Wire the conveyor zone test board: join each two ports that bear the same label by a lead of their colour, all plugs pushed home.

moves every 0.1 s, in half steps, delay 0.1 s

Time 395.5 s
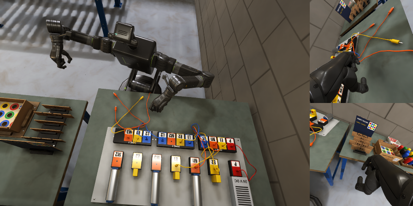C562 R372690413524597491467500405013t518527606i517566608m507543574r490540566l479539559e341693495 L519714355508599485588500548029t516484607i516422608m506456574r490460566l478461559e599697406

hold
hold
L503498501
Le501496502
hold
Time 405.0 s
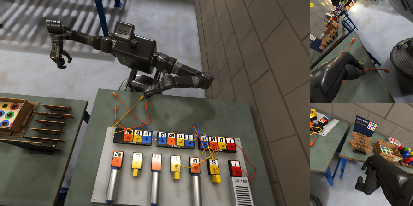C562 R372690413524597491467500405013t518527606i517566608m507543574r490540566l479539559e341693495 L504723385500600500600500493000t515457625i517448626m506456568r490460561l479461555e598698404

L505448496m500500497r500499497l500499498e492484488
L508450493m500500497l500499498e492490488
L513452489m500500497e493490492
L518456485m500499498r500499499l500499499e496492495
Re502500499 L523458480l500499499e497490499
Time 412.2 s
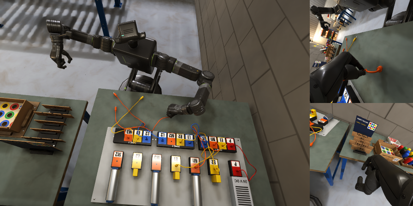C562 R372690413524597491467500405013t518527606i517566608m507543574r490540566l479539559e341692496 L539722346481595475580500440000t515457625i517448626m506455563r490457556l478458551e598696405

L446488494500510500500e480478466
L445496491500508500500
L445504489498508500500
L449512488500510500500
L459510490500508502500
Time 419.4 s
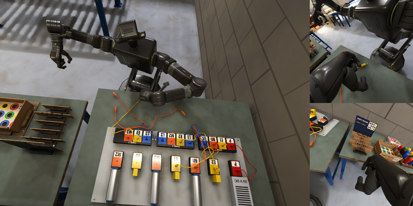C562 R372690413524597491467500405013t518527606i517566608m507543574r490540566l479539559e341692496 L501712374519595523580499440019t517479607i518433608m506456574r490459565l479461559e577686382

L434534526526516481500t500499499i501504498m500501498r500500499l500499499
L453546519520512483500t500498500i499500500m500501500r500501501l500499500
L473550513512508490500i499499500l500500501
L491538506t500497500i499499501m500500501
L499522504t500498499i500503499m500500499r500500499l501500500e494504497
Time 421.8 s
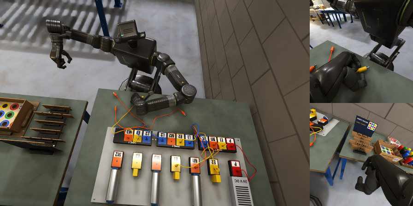C562 R372690413524597491467500405013t518527606i517566608m507543574r490540566l479539559e341692496 L491732381533586538575500434011t517472606i518434607m507457574r490459566l479461559e563692371

hold
hold
Lt500495500i500505500
hold
hold
Li501505500
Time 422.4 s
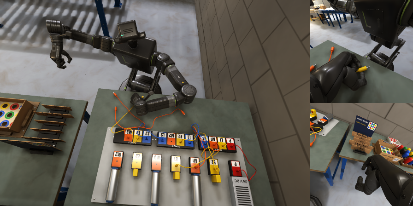C562 R372690413524597491467500405013t518527606i517566608m507543574r490540566l479539559e341692496 L491732381533586538575500434005t518468606i518438608m507457574r490459566l479461559e563692371

Lt500499500i501505500
Lt500498500i501505500
Lt500498498i500503498r500500499
Lt501488493i502511492m500500497r500500497l500500498
Lt503480487i504518486
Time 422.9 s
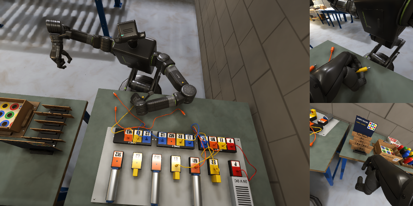C562 R372690413524597491467500405013t518527606i517566608m507543574r490540566l479539559e341692496 L491732381533586538575500434002t517467606i518442608m507457574r490459566l479461559e563692371

Lt503478487i504520486m500500497r500500497l500500497
L502480500t503481490i504518489m500500497r500500497
L501448494t502485493i503515492m500500497r500500497l501499498e496476501
L500428488t501490495i502511494m500500497r500500497l501499498e490466500
L501434484m500500497r500500497l500499498
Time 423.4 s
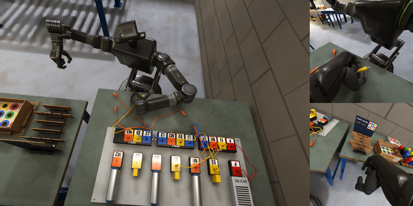C562 R372690413524597491467500405013t518527606i517566608m507543574r490540566l479539559e341692496 L491725380533586538575500434000t518465606i518443608m507457569r490460561l479460555e562690371

L503456484m500500497l500500498
Lt501490495m500500497r500499497l500500498
L502494498
Lm500499498l500499498
hold
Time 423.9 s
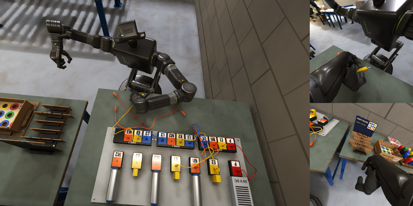C562 R372690413524597491467500405013t518527606i517566608m507543574r490540566l479539559e341692496 L491718378533586538575500434000t518465606i519443608m507457565r490459557l479460552e561686371

L502496500498500502500m500499498r499499499
L501476494493498507500
L502452488486494511500
L502428478478492518500
L502416468473490521500e515462517
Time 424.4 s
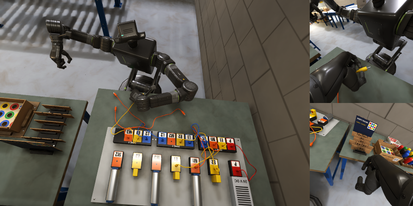C562 R372690413524597491467500405013t518527606i517566608m507543574r490540566l479539559e341692496 L490712376528590532577500436001t518465606i519443608m507455563r490458556l478459551e562685372

L501416451471488523500e509462516
L502428437469488522500e504470511
L503444423469488522500e499480506
L502460415469490520500t501489494i502512493r500499499e496490501
L500476408468490520500t502487492i503514491e493496496
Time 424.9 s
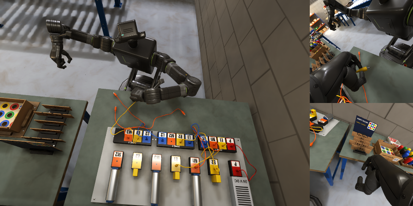C562 R372690413524597491467500405013t518527606i517566608m507543574r490540566l479539559e341692496 L490694359506599509583500444001t518465606i519443608m507455563r490458556l478459551e564677376

L500486406468488520500t502484491i503516490e498498500
L502496407468488520500t502482489i504518488e500504498
L502498405466488518500t503480488i505520486e499508496
L500500404464488517500t503478486i505521484e499508496
L500498406464490517500e499506496
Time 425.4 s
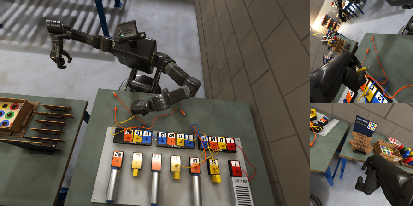C562 R372690413524597491467500405013t518527606i517566608m507543574r490540566l479539559e341692496 L489692333490597480588500453001t518465606i518443608m507455563r490457556l478459551e564677375

L500498404464490517500
L500498404464488515500
L500498406464488515500
L500498406464488515500
L500500406465488513500e486512489
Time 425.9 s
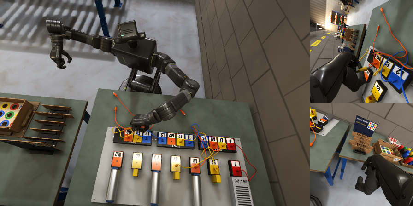C562 R372690413524597491467500405013t518527606i517566608m507543574r490540566l479539559e341692496 L488691307480584450592499462001t518465606i518443608m507455563r490457556l478459551e562680374

L498498408463490513500
L498500408463490513500
L500510406463488511500
L499522410463488511500
L497534420463490511500e488540487
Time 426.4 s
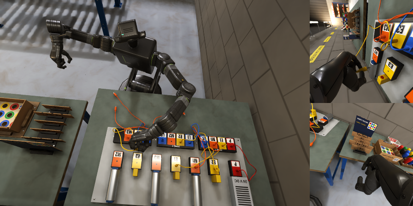C562 R372690413524597491467500405013t518527606i517566608m507543574r490540566l479539559e341691497 L488692281479562425596499472001t518465606i518443608m507455563r490457556l478459551e558685370

L500546447472492509500
L501548474483494505500
L501536494t503480487i505520485
L500520500t502484490i504517488m500499499r500499499l500499499
L500506502t501488494i503513492m500499498
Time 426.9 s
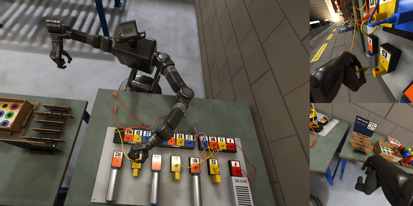C562 R372690413524597491467500405013t518527606i517566608m507543574r490540566l479539559e341692497 L488702270480547414597499477001t518465606i518443608m507455563r490457556l478459551e558694369

Lt501489495i502512494m500499499
hold
Lm500500501
hold
hold
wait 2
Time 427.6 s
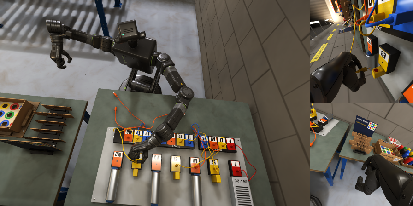C562 R372690413524597491467500405013t518527606i517566608m507543574r490540566l479539559e341692497 L488703270480548414597499477001t518465606i518443608m507454562r490457555l478458550e558695369

L499496504
hold
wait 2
L502524502502500502500
L502548502505500505500
L502554502505500505500
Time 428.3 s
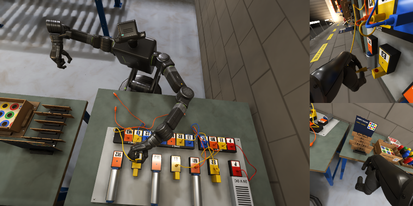C562 R372690413524597491467500405013t518527606i517566608m507543574r490540566l479539559e341692497 L487704271480548414597500477001t518465606i518443608m507454562r490457555l478458550e558695369

L502536502
L501522504500500502500e504508501
L502512502
L502508502
L502508502
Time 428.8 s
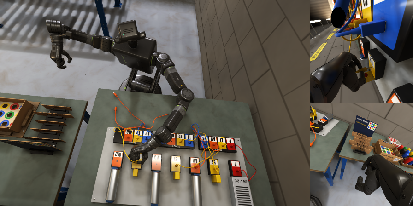C562 R372690413524597491467500405013t518527606i517566608m507543574r490540566l479539559e341692497 L488714271479549415597503477002t518465606i518443608m507454562r490457555l478458550e560700370

L502506502
Lt502487493i503513492m500501501r500500501l500501501
hold
Lt502484491i503515490
Lt503482490i504517489
Lt504479487i505520486
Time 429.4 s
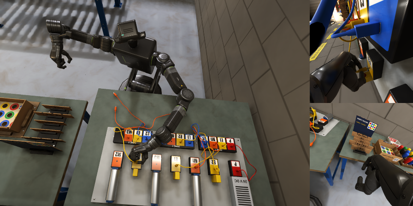C562 R372690413524597491467500405013t518527606i517566608m507543574r490540566l479539559e341692497 L488715271479549415597503477001t517465606i518443608m507455563r490457556l478459551e560701370

L504504503t504477485i505522484
L506510503t504476484i505523483
L504518503
L502524502t504476484
L502526500
